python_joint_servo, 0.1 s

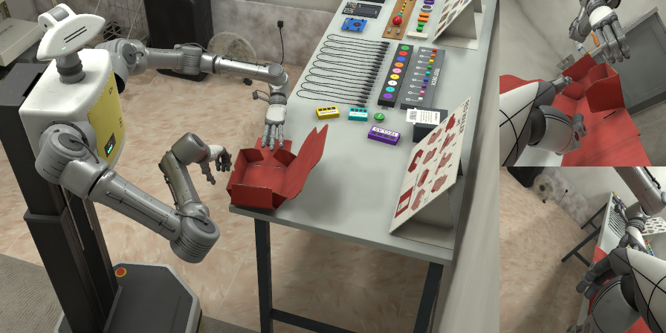R joints 58 20 -92 125 18 -68 48, 381 151 888, 16 -1 -99, 28 96 4, 47, tips 13 19 134, 25 82 136, 7 82 136, -12 83 131. L joints 22 57 -22 83 122 -77 -84, 540 347 852, 0 -43 -90, -3 90 -43, 71, tips 25 -76 113, 36 -158 101, 6 -168 108, -25 -162 98. Torso joints 775. Base. Camera 742 -1289 2240, -13 73 -67, 99 13 -4
right.servo_j([1.005, 0.357, -1.604, 2.181, 0.316, -1.182, 0.831])
right.gripper.move(0.047)
right.move_thumb(0.013, 0.019, 0.134)
right.move_index(0.025, 0.082, 0.136)
right.move_middle(0.007, 0.082, 0.136)
right.move_ring(-0.012, 0.083, 0.131)
left.servo_j([0.377, 0.989, -0.379, 1.448, 2.133, -1.353, -1.472])
left.gripper.move(0.071)
left.move_thumb(0.025, -0.076, 0.113)
left.move_index(0.036, -0.158, 0.101)
left.move_middle(0.006, -0.168, 0.108)
left.move_ring(-0.025, -0.162, 0.098)
torso.move(0.775)
base.move(0.000, 0.000, 0.000)

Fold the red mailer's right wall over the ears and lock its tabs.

right.servo_j([1.027, 0.243, -1.665, 2.078, 0.226, -1.261, 0.822])
left.servo_j([0.456, 0.967, -0.418, 1.341, 2.152, -1.431, -1.373])
left.gripper.move(0.070)
left.move_thumb(0.025, -0.076, 0.114)
left.move_index(0.036, -0.157, 0.101)
